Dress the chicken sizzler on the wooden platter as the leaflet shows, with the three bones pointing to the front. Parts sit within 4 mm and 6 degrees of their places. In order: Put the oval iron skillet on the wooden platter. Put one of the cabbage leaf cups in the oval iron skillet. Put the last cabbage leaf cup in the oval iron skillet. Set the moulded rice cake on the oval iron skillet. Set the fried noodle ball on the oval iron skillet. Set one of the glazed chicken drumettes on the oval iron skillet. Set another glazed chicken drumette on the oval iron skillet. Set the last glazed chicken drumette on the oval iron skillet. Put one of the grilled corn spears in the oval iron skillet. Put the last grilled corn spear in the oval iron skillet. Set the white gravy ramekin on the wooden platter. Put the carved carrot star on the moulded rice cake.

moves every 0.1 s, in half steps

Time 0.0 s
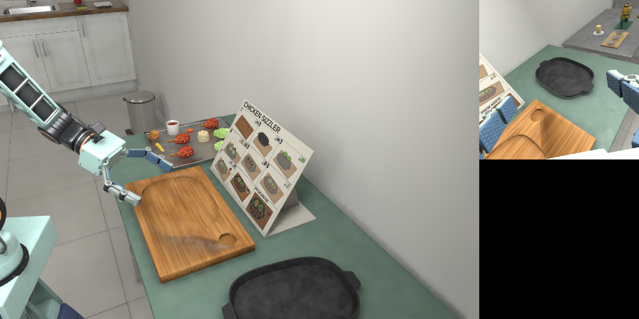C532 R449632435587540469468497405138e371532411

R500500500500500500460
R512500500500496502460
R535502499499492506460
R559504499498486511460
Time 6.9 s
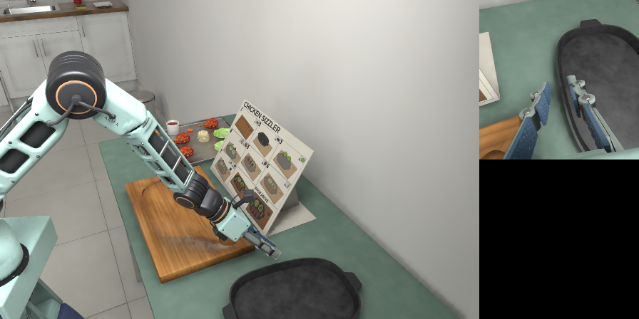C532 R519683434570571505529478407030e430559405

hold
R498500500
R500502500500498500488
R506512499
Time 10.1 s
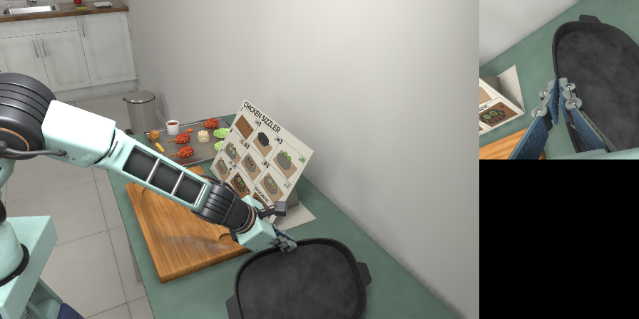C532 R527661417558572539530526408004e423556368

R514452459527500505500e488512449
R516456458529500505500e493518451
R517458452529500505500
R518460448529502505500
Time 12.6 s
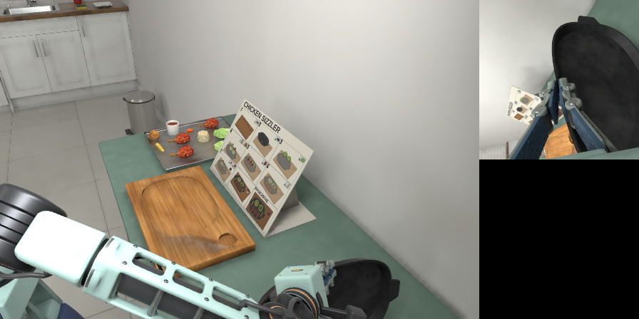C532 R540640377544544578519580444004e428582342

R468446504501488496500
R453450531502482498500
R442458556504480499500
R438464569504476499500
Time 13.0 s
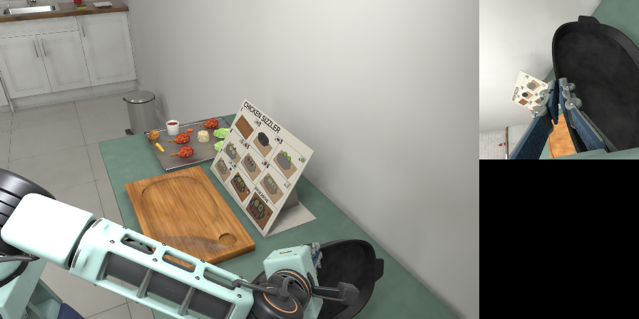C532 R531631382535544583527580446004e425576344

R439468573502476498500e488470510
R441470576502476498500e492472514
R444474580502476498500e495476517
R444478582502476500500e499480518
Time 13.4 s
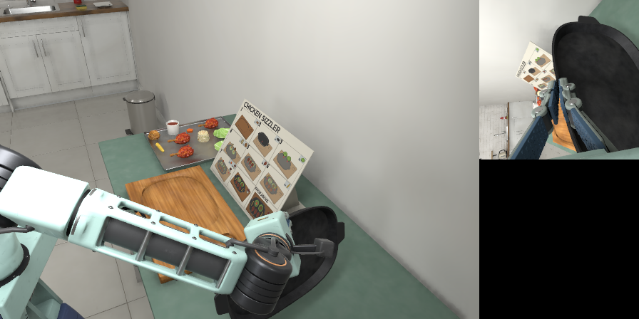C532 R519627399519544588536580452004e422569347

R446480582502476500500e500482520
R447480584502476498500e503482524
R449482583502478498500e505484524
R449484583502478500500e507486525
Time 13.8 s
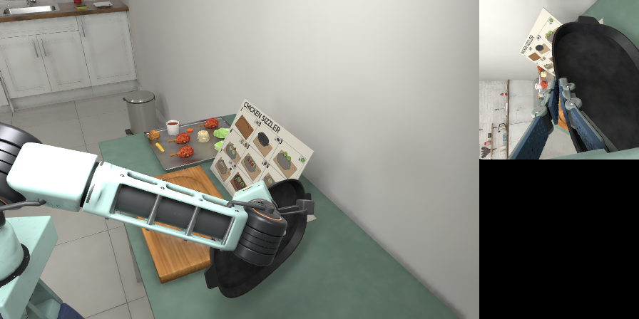C532 R509625416506544589543580458004e423565353

R449484583502476500500e509490527
R451486583502478500500e513494526
R453486584502478498500
R453488584502478498500
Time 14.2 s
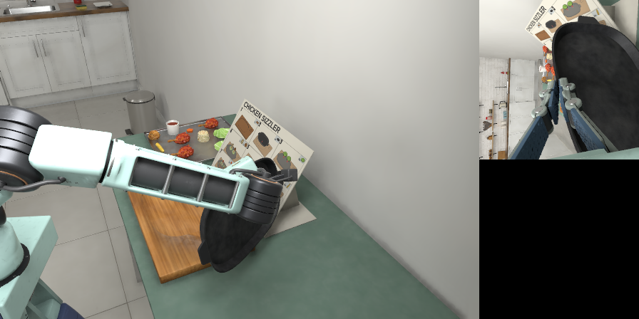C532 R498624437488545589551579467004e425563359

R455488586502478500500
R457490586502478500500
R457490586502478500500
R457490586502480500500e522500553
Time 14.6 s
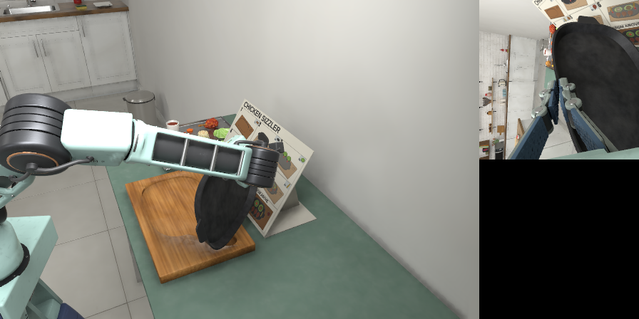C532 R488624457473545585556579476004e430563369

R457492584502480500500
R459494585502478500500
R462494587502478500500e527514566
R464496586504480499500e523514569
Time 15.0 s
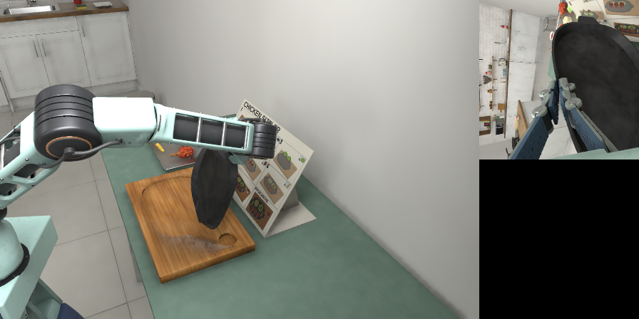C532 R480624476458546579559579485004e435565382

R462496589504480499500
R466496586502480500500e520522574
R470500579502482500500e519524576
R475502570502486500500e517526566
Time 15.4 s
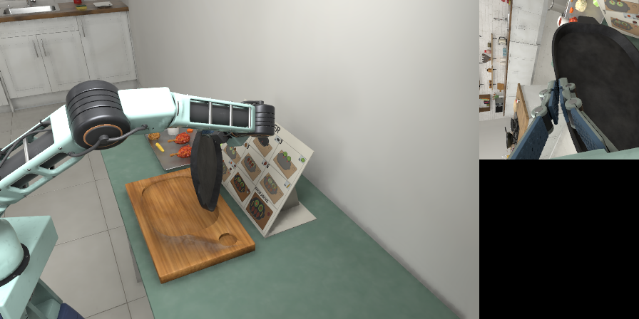C532 R472626496446546571561579495004e440570399

R478502557504488499500e511524559
R484502544504490499500e508522551
R492504530502494500500
R495502515
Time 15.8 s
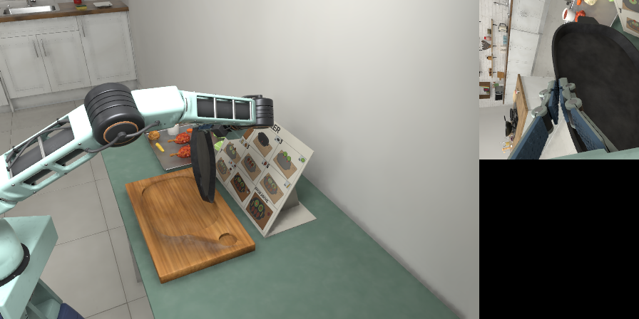C532 R469629507440545566561579501004e441576410

hold
R499490496502500502500
hold
hold
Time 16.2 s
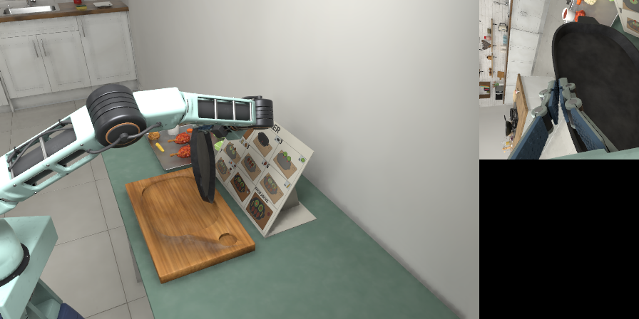C532 R469630507440545566561579501004e442577411

hold
hold
R497486494
hold
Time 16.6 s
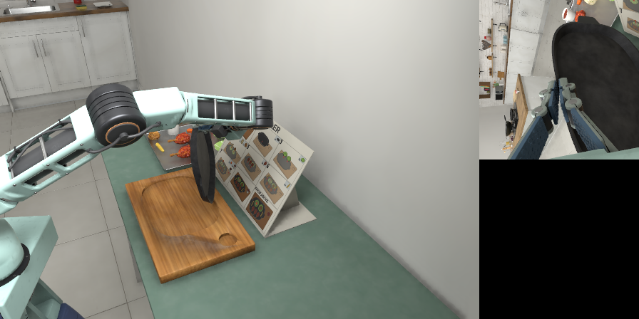C532 R468630507440545566561579501004e442576411

hold
R499488496
hold
hold
R503506495501500504500
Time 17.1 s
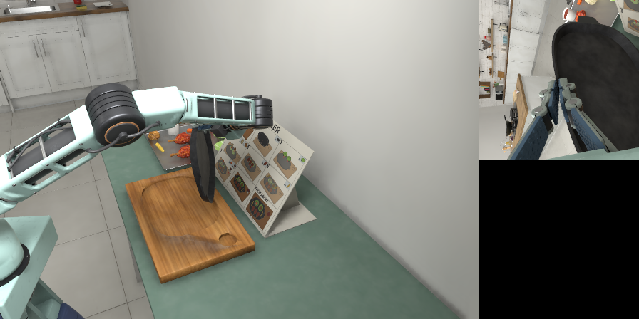C532 R468629507440545566561579501004e441576410

R507524495501500506500
R503538495502500508500
R493534495503500504500
R472518493503498493500
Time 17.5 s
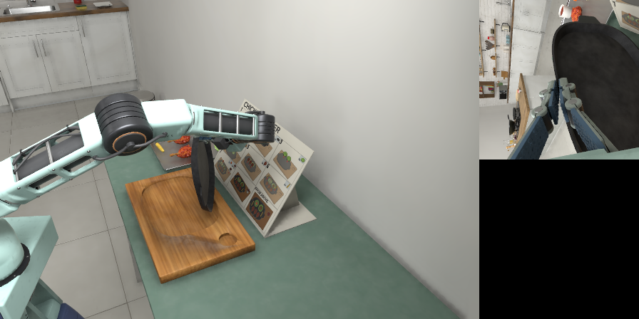C532 R468638507438542566558581502004e444581411

R460504491501496484500
R449508489500490478500e465440499
R442512487499486476500e460442506
R440516483501484473500e461446499
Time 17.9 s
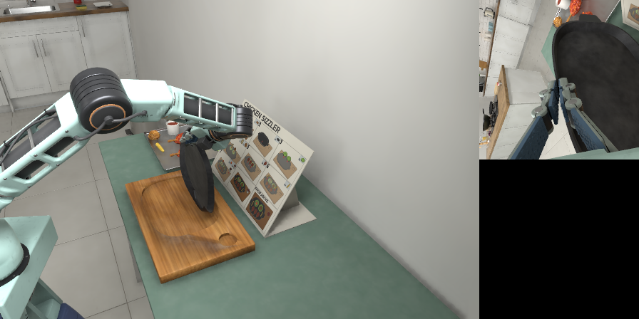C532 R457641505444554562573568507004e437568410

R441520477503482473500e466454492
R444522472503480473500e469460490
R449524469503478475500e473468489
R453526466505478475500e475470486
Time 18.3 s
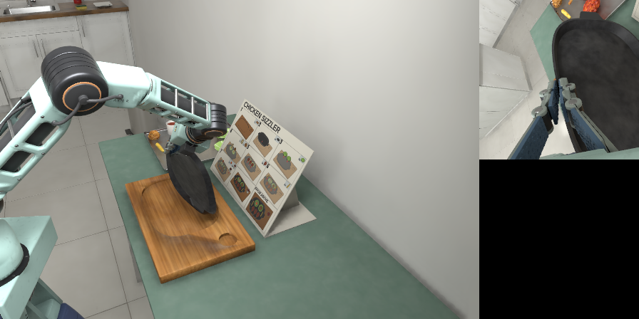C532 R445647499449565557585549521004e429558407

R455530466505480475500e475472485
R458532463505482475500e476476482
R462534462507482474500
R467538464509484474500
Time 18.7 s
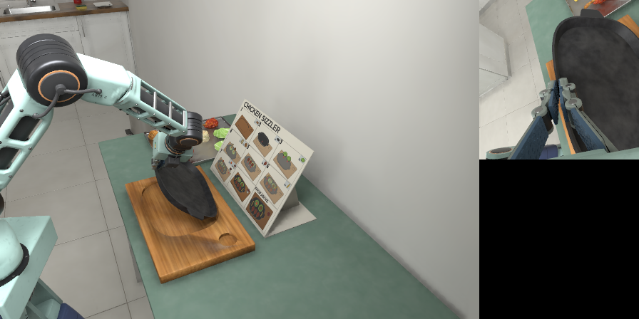C532 R436655493455571554589531533004e423552402

R471542467513488471500
R474548470515492471500
R475550474513494471500
R478550482513498473500
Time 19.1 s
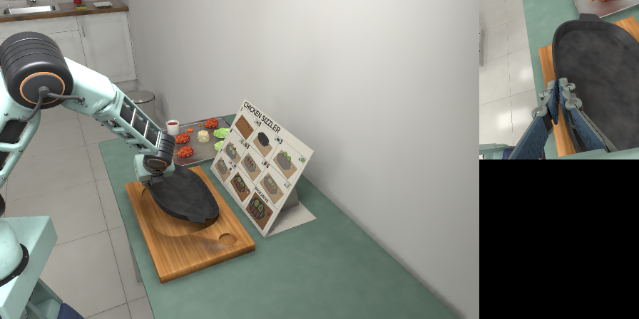C532 R429667486471574560591502542004e420549395

R481550485512500475500
R486544489510500480500e543540447
R490536492509500484500e547550446
R495526495506500489500e536546456
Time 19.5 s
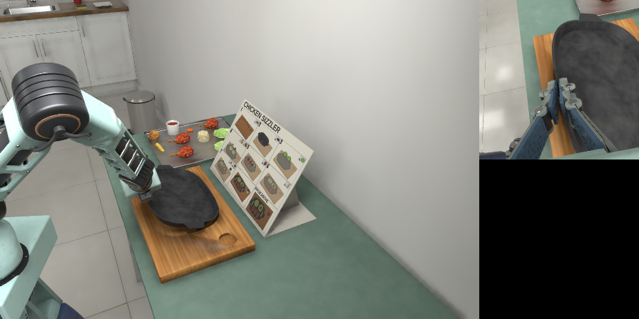C532 R425677484483574566590484541004e429558383

R499516496505500493500e525536469
R502506498e511520486
R504500499e502506500
Re499500504
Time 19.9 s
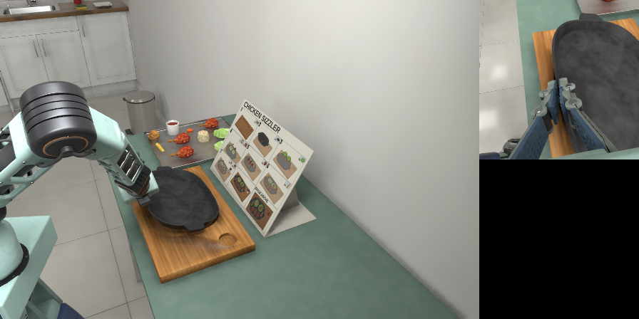C532 R424679484485573566589481542004e432563378

hold
R504498501
R502508500
R500520498
R501532496498502502500
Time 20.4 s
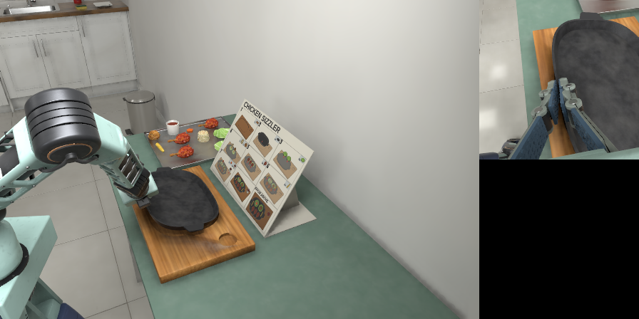C532 R424681483485573567589480542004e435566377

R503538495
R506532499
R506522501
hold
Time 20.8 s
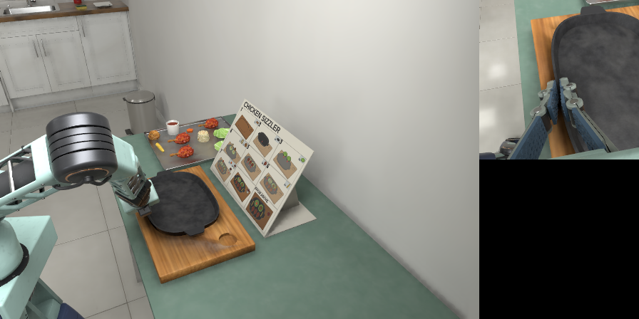C532 R424688483485574566588480542006e440574376

hold
hold
R504500501498502502510
R504498501
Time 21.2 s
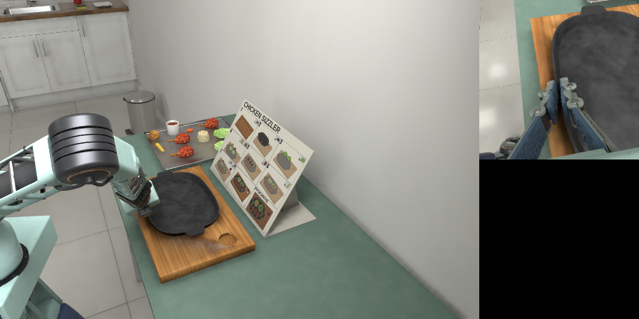C532 R424688483485574566589480542010e440574377

R502498500
R498496498
R497478494
R496460491
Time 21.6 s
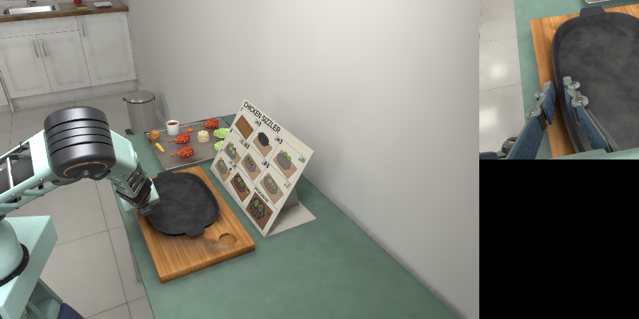C532 R424687483485574566589481542017e438570377

R499454486
R501458484
R500474488
R499492496
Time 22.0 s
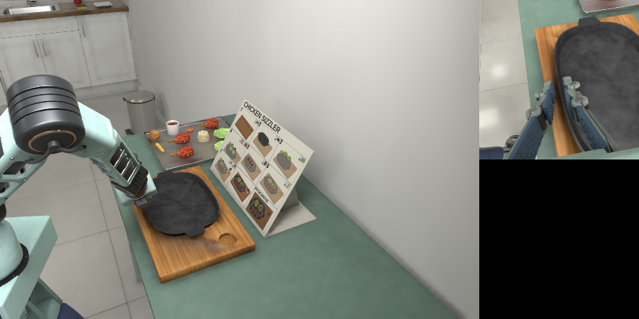C532 R424678479485574565589481541017e429560377

hold
hold
hold
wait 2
R502502502
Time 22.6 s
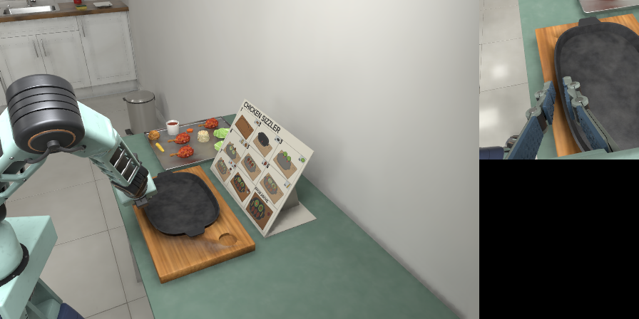C532 R424678480485574566589481542017e429560377

hold
R502502502
hold
R500500500
hold
B500501500
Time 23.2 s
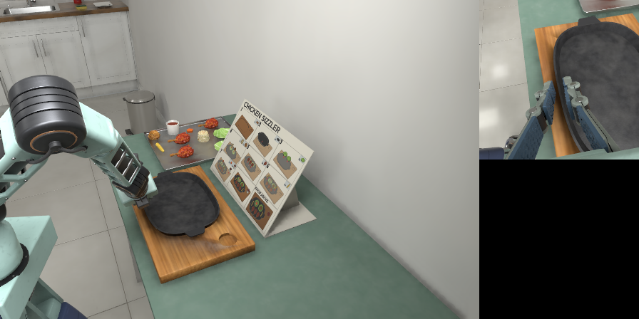C532 R424678480485574566589481542017e430560377

B499504500
B498507500
B497509500
B496511500
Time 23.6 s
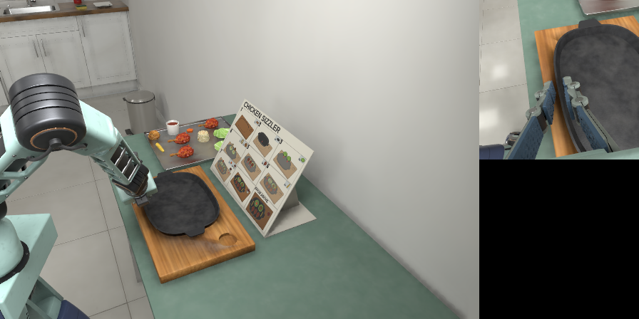C532 R424678482485574566589481542017e429560380

B496514500
B495516500
B494518500
B494521500
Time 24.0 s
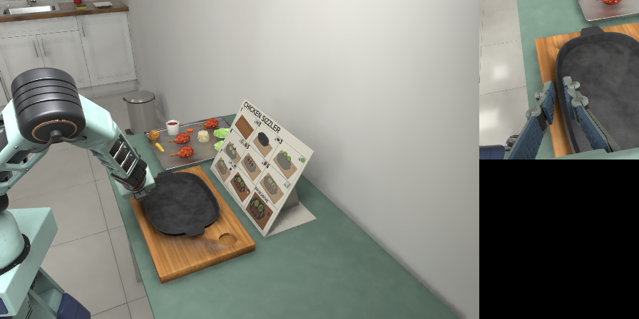C532 R421678489485574566589481542017e426560386

B493523500
B492525500
B492527500
B492528500
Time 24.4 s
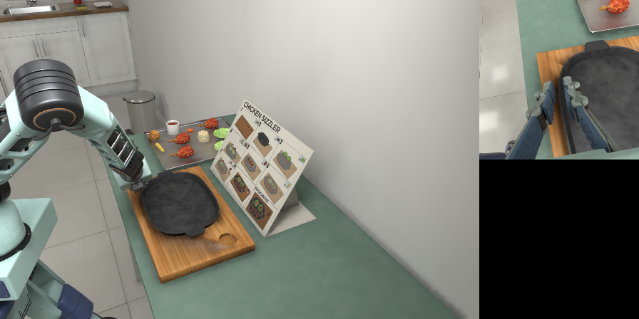C532 R417678499485574566589481542017e422560397

B491530500
B490532500
B489533500
B489534500
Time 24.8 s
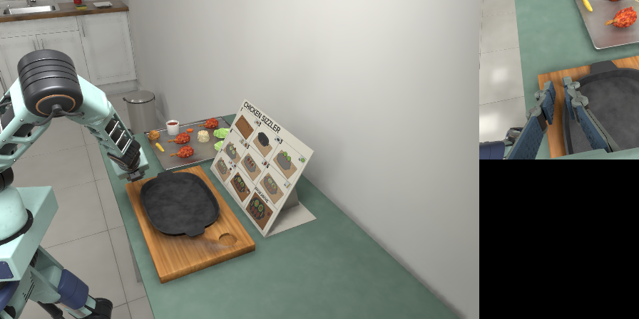C532 R411678513485574565589481542017e417560410

B489536500
B489537500
B489538500
B488538500
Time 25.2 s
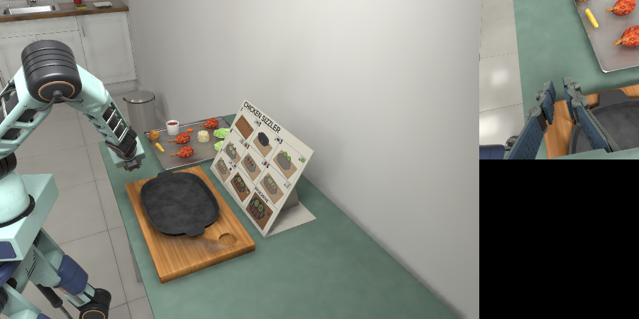C532 R406678527485574565589481542017e411560426

B488538500
B488539500
B488540500
B488540500
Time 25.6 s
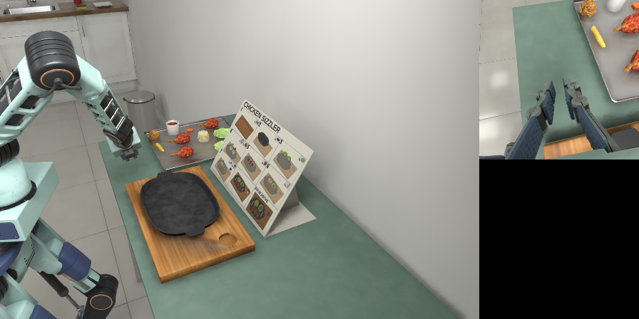C532 R399678546485574565589481542017e404560443

B488540500
B488540500
B488539500
B488539500
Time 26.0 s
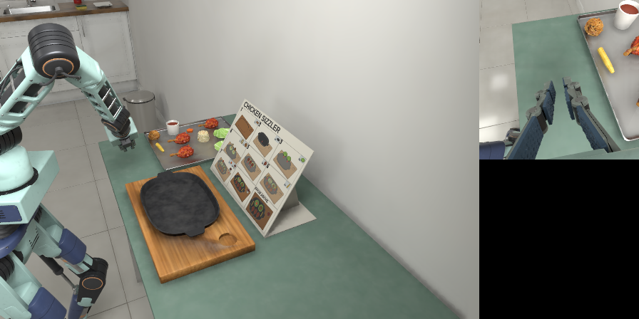C532 R392678563485574565589481542017e397560460

B488538500
B488537500
B489536500
B489535500
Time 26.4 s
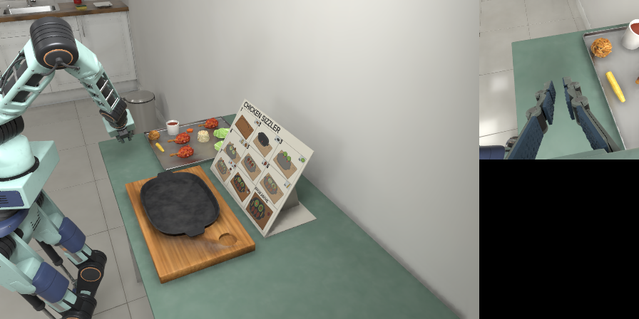C532 R386678579485574565589481542017e391560476

B490533500
B490532500
B491530500
B491529500
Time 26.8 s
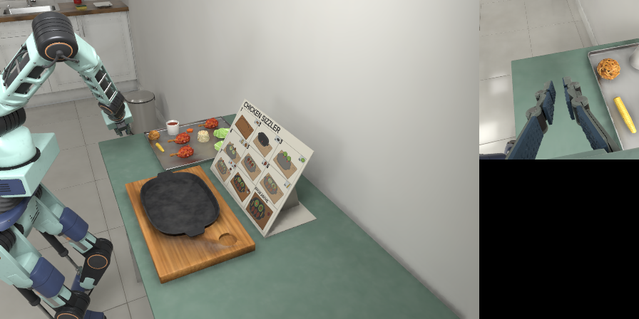C532 R381678593485574565589481542017e386560490

B492527500
B492525500
B493523500
B493521500
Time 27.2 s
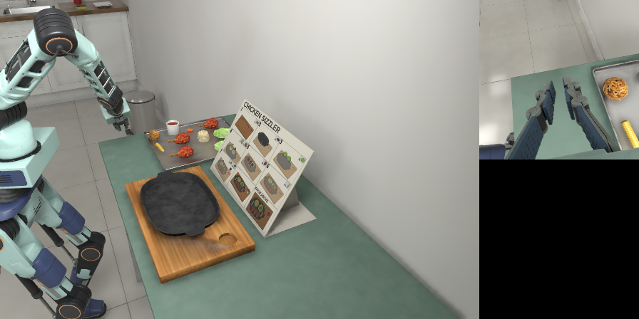C532 R376678604485574565589481542017e381560501

B494519500
B495517500
B496515500
B496512500
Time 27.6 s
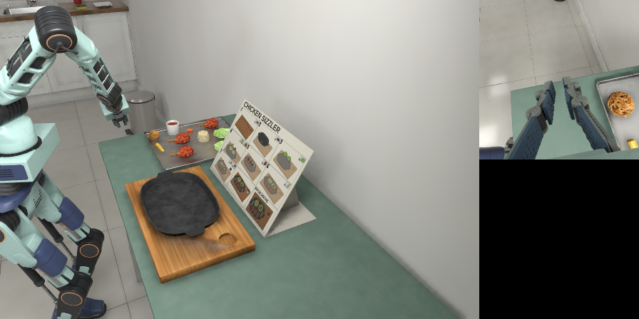C532 R373678611485574565589481542017e379560508

B497509500
B498507500
B499505500
hold
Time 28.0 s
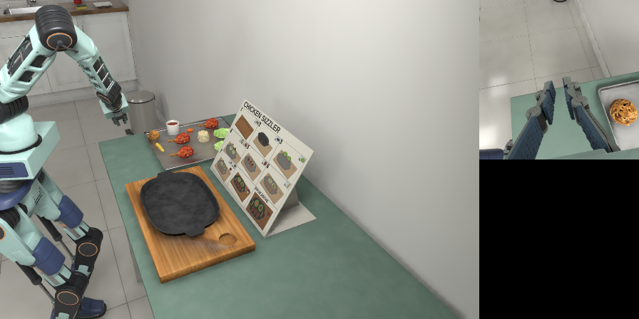C532 R372678614485574565589481542017e377560511

hold
hold
R510484490500504500540
R525468481500512502540
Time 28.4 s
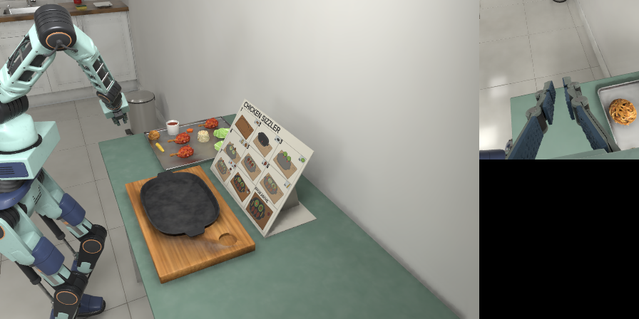C532 R373677613486574566590481540018e376558511

R554468475503524504540
R585476476503536506540
R603484476503544506540
R608490477505546505540
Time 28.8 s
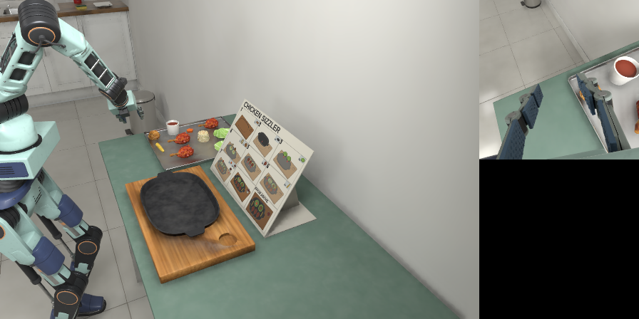C532 R390671608500573569597484516067e370556504

R607496475505546505530
R610498477505548505500
R608500479505548505500
R608502477507548503500
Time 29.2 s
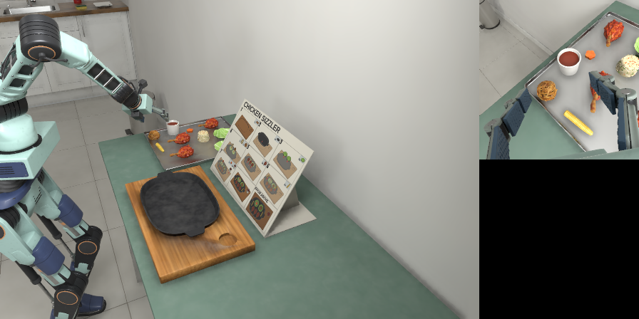C532 R413670603521570568598489481097e374564494

R612504477507550503500
R610506477507548503500
R610510479506548501500
R610512477506550499500
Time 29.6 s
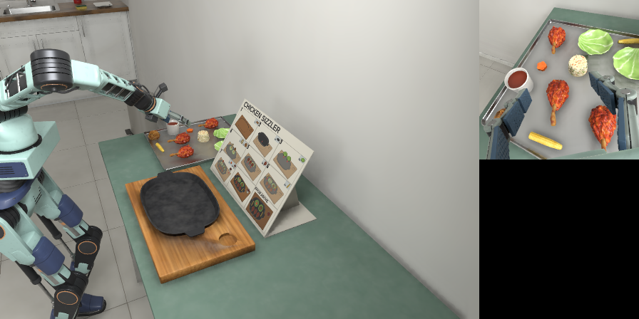C532 R438672598543568559584493447097e381582484

R608512477508550498500
R606516480508548498500e536580507
R606522480508548498500e536574519
R604528480506546497500e537570532
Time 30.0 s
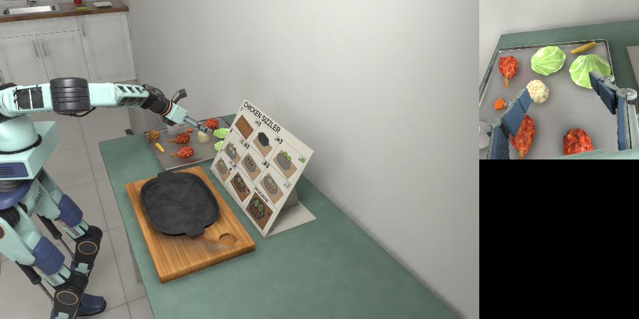C532 R461675593562565544560497420097e389598486

R594534482506542497500e536570540
R579540485506538497500e530564537
R551540490504524497500e520548529
R524536497500512498500e512534518
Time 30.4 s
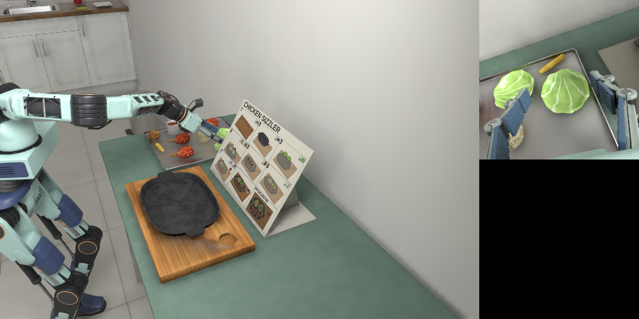C532 R478683590572563528536500407097e395611493

R508520500
R502508502500502498500
hold
hold
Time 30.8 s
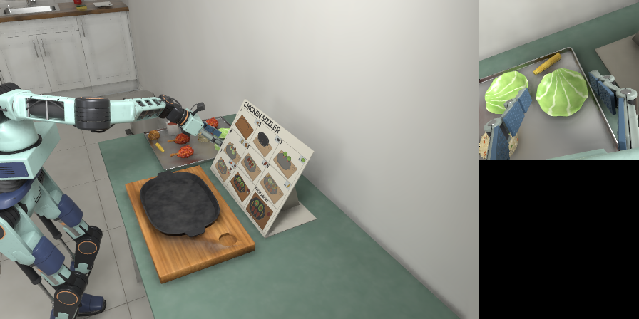C532 R480686590573563526534500406097e396614495

hold
hold
R511514504500498498500
R520530508
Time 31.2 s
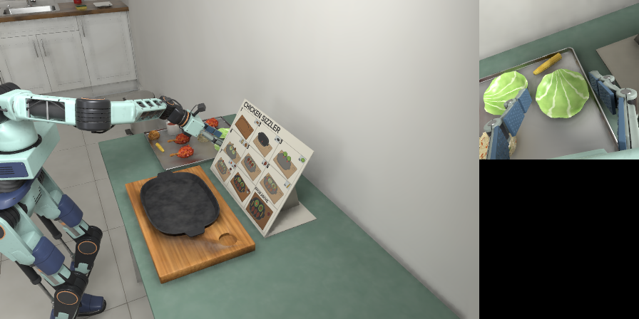C532 R481688590574562527535499406097e396615495

R518536509
R509530506
R504518501
hold
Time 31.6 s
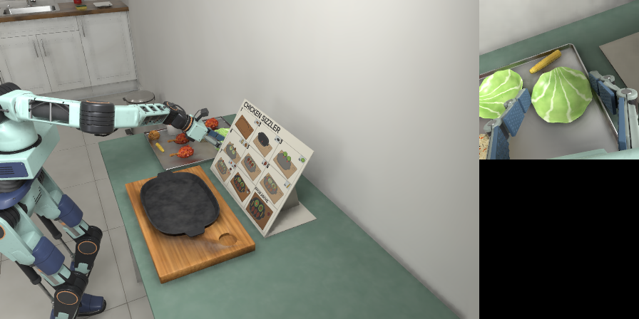C532 R483692591574562527535499406098e397618498

R500506500502500500500
hold
hold
R500504500500500502488
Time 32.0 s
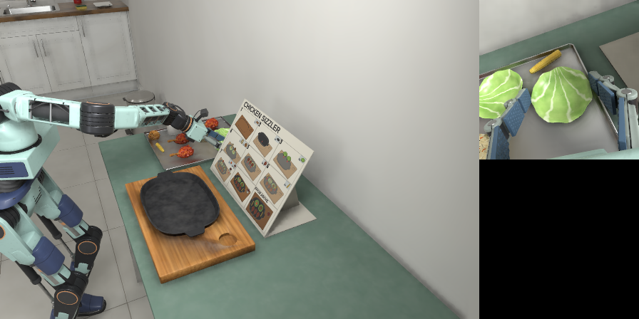C532 R483693591574561527535499406097e397619498

hold
hold
hold
R501500504e501510496
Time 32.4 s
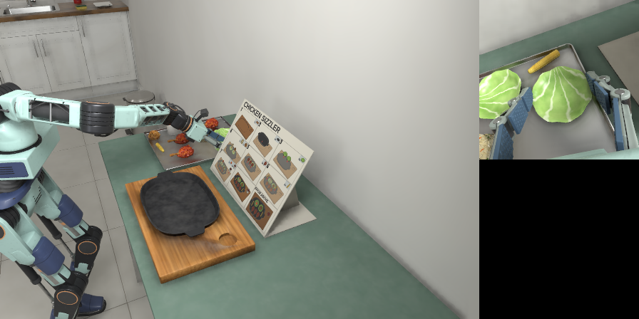C532 R483693591574561526534498406088e397619498

R498482502
R491462498502500502497
R478442480
R462434460500504500500e477452456
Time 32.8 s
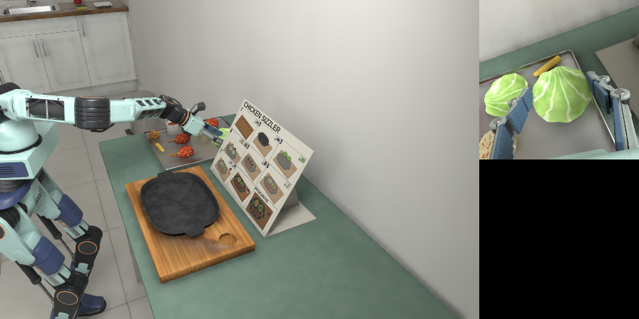C532 R480683588574562526534499406088e396613495

R452442442500506500500e466454437
R447458427500506500500e458462431
R449470414500508500500e451470426
R452480407500508502500e445474425
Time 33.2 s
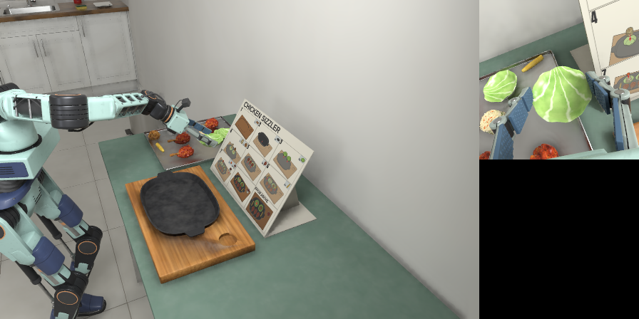C532 R468675572576561523529499404088e387605480

R457486404500508502500e439478424
R461492402500508500500
R462498399500508500500
R467500401500508502500e426488435
